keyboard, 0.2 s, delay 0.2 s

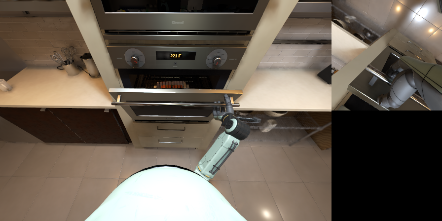R 334 515 501, 12 -15 98, 1 99 14, 47, tips 18 17 149, 27 84 150, 5 84 150, -17 84 145. Base. Head 0 50. Camera 1724, 0 77 64, 100 0 0

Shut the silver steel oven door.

> d1 r8 w25 k1 x5 thumb 1 4 0
